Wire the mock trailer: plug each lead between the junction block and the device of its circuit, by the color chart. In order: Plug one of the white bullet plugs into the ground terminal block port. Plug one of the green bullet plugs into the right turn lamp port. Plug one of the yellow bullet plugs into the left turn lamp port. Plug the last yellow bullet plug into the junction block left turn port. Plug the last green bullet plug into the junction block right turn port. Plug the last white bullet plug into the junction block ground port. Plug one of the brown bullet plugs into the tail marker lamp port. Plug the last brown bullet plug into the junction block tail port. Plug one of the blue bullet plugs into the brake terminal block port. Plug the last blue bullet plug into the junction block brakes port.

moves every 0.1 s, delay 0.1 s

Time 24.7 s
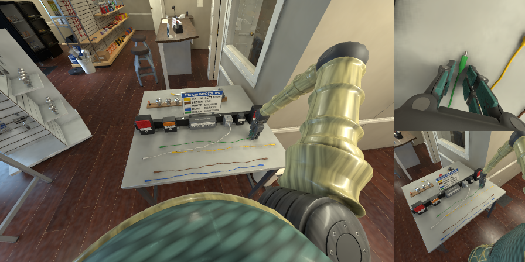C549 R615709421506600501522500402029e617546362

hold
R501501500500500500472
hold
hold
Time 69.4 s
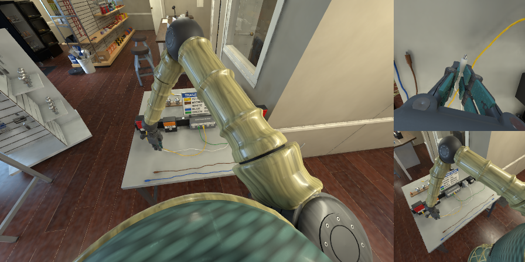C549 R437694384499600500523500597011e493532364

R546498520500524499500
R547499521500524500500
R546499521500524500500
R547499521500524500500
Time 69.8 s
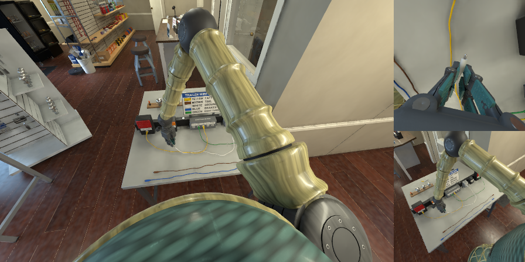C549 R458694394500600500557500582011e503528366

R546499521500524500500e526495507
R546498521500525499500e528497508
R547499521500525499500e526497507
R546500523500524500500
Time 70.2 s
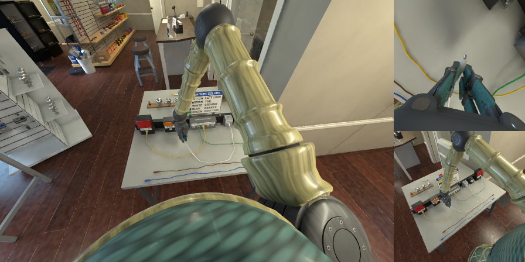C549 R479693403500600500583500555011e514526370

R543500525500524500500
R536502528500522499500
R528504529501519499500
R517505524501513500500
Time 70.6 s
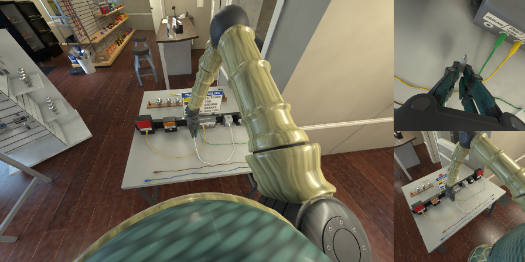C549 R497695415500600499597500523011e526527373

R509503518501507500500
R504502509
hold
R499499499500500500500
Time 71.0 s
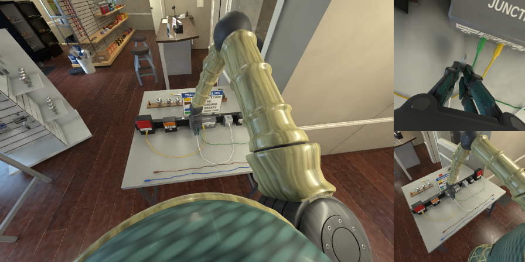C549 R501696421500600500599500513011e529530375

hold
R500499500
R500501501
R495507507
